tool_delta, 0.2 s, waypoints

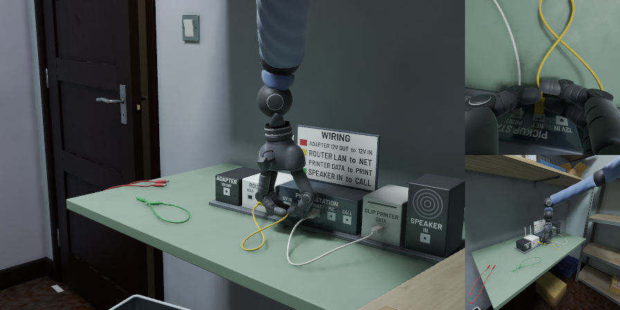R 125 432 1285, 13 99 0, -77 10 62, 0, tips 0 -14 158, 15 5 159, -15 13 160. Base. Camera 474, 0 22 98, 100 0 0

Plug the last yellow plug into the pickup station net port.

R493501502500501500500t500505497i500496498m500493497 B500500500
